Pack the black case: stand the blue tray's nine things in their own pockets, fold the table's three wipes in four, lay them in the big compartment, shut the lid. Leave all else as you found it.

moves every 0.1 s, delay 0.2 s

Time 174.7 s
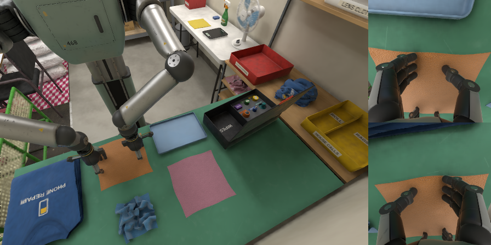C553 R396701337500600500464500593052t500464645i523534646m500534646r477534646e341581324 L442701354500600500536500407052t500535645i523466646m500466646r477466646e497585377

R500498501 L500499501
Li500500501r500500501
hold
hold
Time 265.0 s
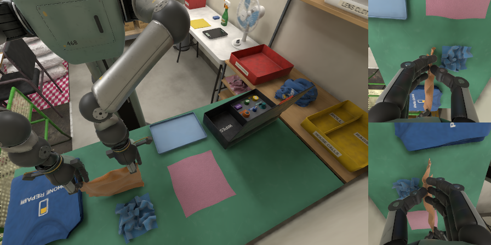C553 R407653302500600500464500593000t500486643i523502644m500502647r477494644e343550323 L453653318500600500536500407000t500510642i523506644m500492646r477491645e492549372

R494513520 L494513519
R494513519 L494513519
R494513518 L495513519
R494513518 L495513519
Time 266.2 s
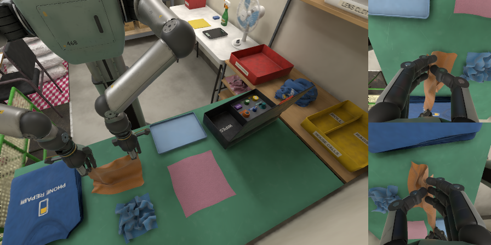C553 R399672324501600500464500593000t500486643i523502644m500502647r477494644e336561323 L444673340500600500536500407000t500510642i523506644m500492646r477491645e496561373

R494515518 L495515517
R494515517 L495515517
R494515517 L495515517
R494515517 L494515518
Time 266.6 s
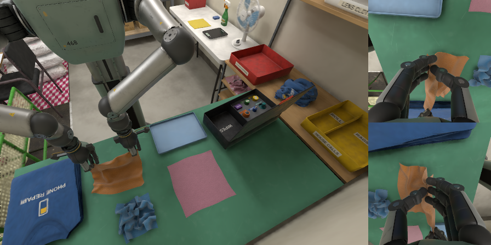C553 R396679331501600500464500593000t500486643i523502644m500502647r477494644e335566323 L442680347500600500536500407000t500510642i523506644m500492646r477491645e496566373

R494515517 L494515517
R495515517 L495515517
R496514516 L495513516
R496512515 L496512515
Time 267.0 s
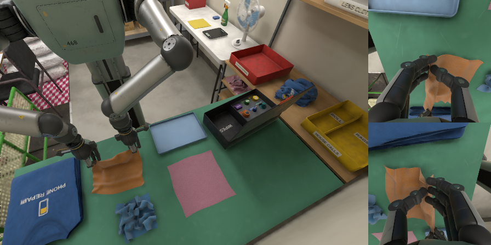C553 R393687339501600500464500593000t500486643i523502644m500502647r477494644e335572323 L439688355500600500536500407000t500510642i523506644m500492646r477491645e495573373

R496509511 L497509511e495506499
R497506507 L498506508
R499502504 L499502504
L500500502
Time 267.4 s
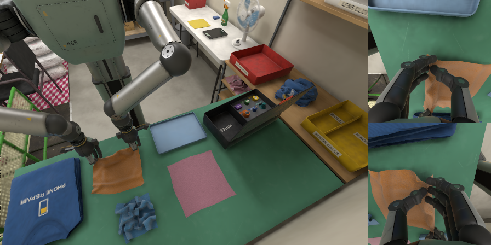C553 R391692344501600500464500593000t500486643i523502644m500502647r477494644e335576324 L437692360500600500536500407000t500510642i523506644m500492646r477491645e494576373

hold
hold
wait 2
R500502500 L500502500
R500506499500500501500 L501505499
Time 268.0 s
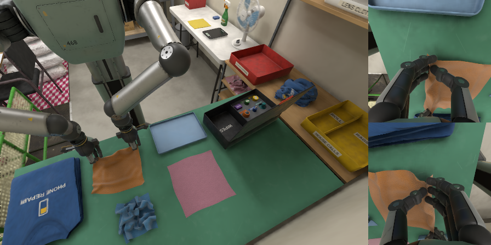C553 R391693345501600500464500593000t500486643i523502644m500502647r477494644e335576324 L436693361500600500536500407000t500510642i523506644m500492646r477491645e493576373

R501509499 L502507499
R501510499e506505500 L502509498
R501511498500499500500e506504500 L501510498501500501500
R501511498 L501510498
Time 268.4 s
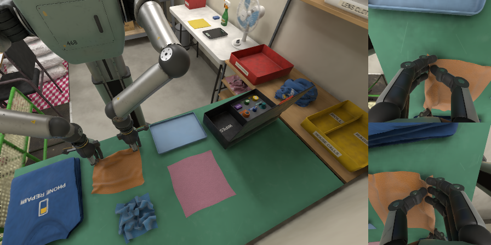C553 R391696344500600501464499593000t500486643i523502644m500502647r477494644e336578324 L437696360500600500536500407000t500510642i523506644m500492646r477491645e493578373

R500508498501500501500 L501507499
R500506500 L501505500
R500503500
Lm500505498
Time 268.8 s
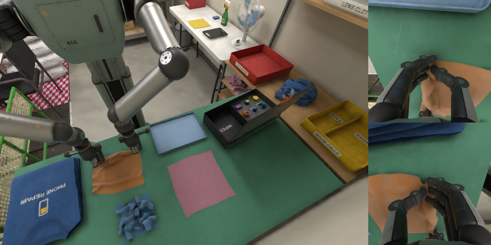C553 R391700343499600502463498593000t500486642i523502644m500502647r477494644e338580324 L437700359500600501536501407000t500510642i523506644m500492646r477491645e492581373

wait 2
L500500500
R500500501
L500501501
R500500501
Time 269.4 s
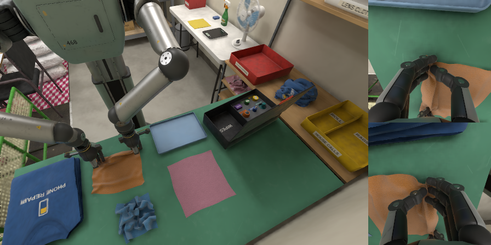C553 R391701343499600502463498593000t500486642i523502644m500502647r477494644e338580324 L437700359499600501536501407000t500510642i523506644m500492646r477491645e492581373

hold
R500500501
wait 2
R500500502t500503499i500502501m500495497r500503501 L500500502t500500499i500497501m500502499r500498500
R499500504t500494501i500514502m500509499r500516503 L499500505t500510502i500484503m500491500r500489501
R498500507t500483502i500524503m500524500r500528503 L498500507t500521503i500473503m500484501r500482502
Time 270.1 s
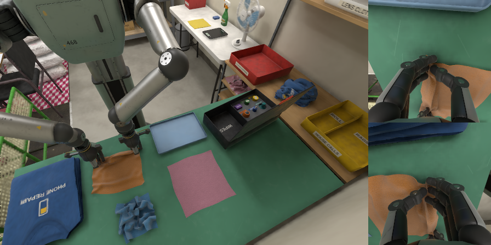C553 R391701343499600502463498593000t500486642i523502644m500502647r477494644e338580324 L437700359499600501536501407000t500510642i523506644m500492646r477491645e492581373

R498500508t500480503i500527502m500529500r500531502 L498499507t500524504i500469502m500477501r500481502
R498499507i500521501m500524500 L498499507t500518502r500484501
R498499507t500490501m500519499r500517500 L498499507i500483500m500488500
R498500507t500494500m500512499 L498499507t500505500
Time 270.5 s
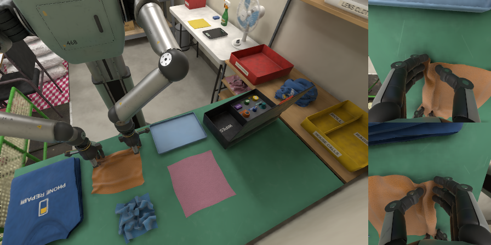C553 R391701345499600502464498593026t500475644i523521647m500518647r477516646e338581324 L437701361500600501536501407027t500524644i523484647m500479647r477477647e492582374

R498500506t500495500m500504500 L498500507
R498500507m500499501 L498500507
R498500507 L499499507
R498500508 L499499507
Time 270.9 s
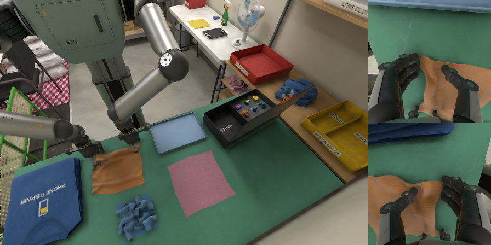C553 R390701347499600501463498593054t500465645i523533647m500536646r477532647e337581324 L436701363499600501536501407049t500534645i523468647m500468647r477468647e492582374

R498500508t500502500 L498500507
R498500507m500499500 L498501507
R498500507t500503500 L498501507
R498500506t500504500 L498501507
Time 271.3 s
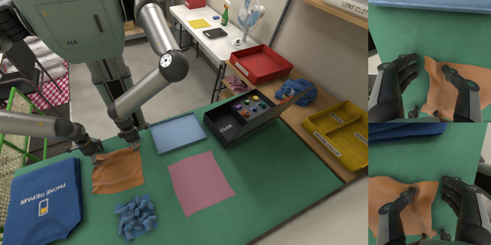C553 R389701350499600501464498593054t500462645i523533647m500534647r477533647e336582325 L435701366500600501536501407050t500535645i523467647m500467647r477467647e492583374

Rt500505499 Lt500498500
Lt500497500
Rt500505499 Lt500496500
hold
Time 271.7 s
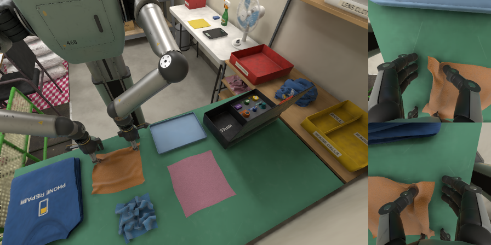C553 R388701351499600501463499593053t500463645i523533647m500533647r477533647e336583325 L434701367500600500536500407052t500537645i523467647m500467647r477467647e492583374

R500498501t500504500 L500499502t500495500
R500492501t500504500e494501501 L500493502
R500485500t500501500e488501502 L500486500501500500500t500495499
R501478498t500499501 L501479498t500499500
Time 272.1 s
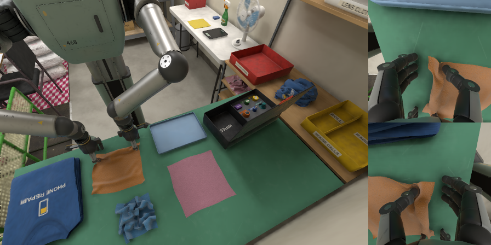C553 R388701351499600502463498593049t500467644i523533647m500533647r477533647e336582325 L434700368500600500536501407050t500535645i523467647m500467647r477467647e492583374

R502474494500501500500 L502474494501500500500t500501500
R504475488t500498500 L503475487
R504478482t500499500 L505479481
R504480479 L504481478
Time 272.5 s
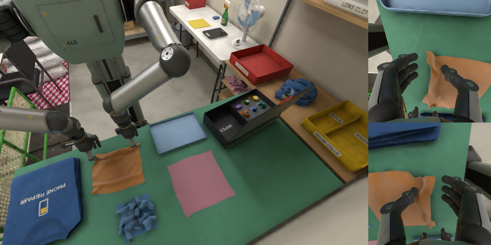C553 R388691349499600502464498593050t500466645i523533647m500533647r477533647e332580325 L434691366500600502536502407048t500533645i523467647m500467647r477467647e494578373

R505480477 L504481478t500501500
R505480477 L505481477
R505481478 L505481477
R505483480 L504483480e499486499
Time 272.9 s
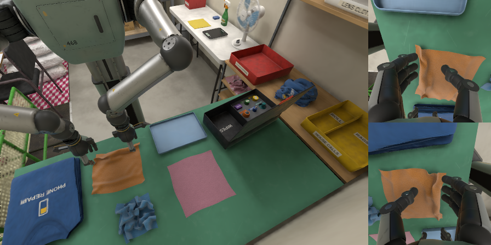C553 R390682339499600502464498593050t500466645i523533647m500533647r477533647e330573324 L437682356500600502536502407049t500534645i523467647m500467647r477467647e495571373

R504484482e501487499 L504485482e498486499
R503488487 L504489487
R503491491500500500500 L502491491
L501496497
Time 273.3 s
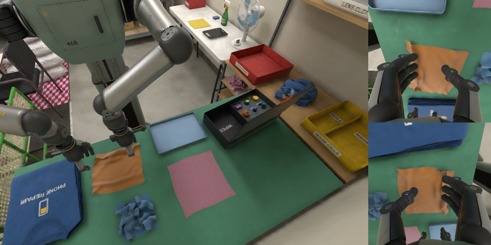C553 R392675330499600502464498593050t500466645i523533647m500533647r477533647e330567324 L439675347499600502536502407049t500534645i523467647m500467647r477467647e495565372

R500498499
hold
hold
hold
R500505502 L501505500
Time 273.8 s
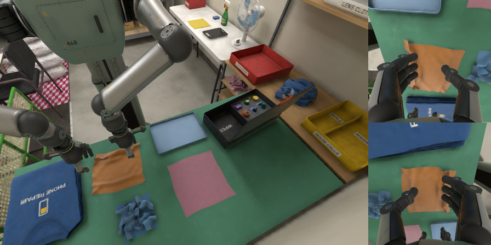C553 R393674328499600502464498593050t500466645i523533647m500533647r477533647e330565324 L439674345500600502536502407049t500534645i523467647m500467647r477467647e494563372

R500512502500501500500 L501512499500501500500
R500519501500503500500 L501518499500503500500
R500524501500504500500 L501522498499504500500
R500525502500503500500 L500524497499503501500
